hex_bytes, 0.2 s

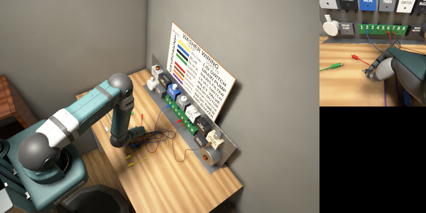R -59 1118 657, -12 79 60, 98 0 20, 1, tips 15 34 125, 16 56 126, 7 44 66. Base. Camera 1134, 6 80 59, 100 -7 0

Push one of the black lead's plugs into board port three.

7FA8058057639918B2FFF800800800800800800800800800800800800
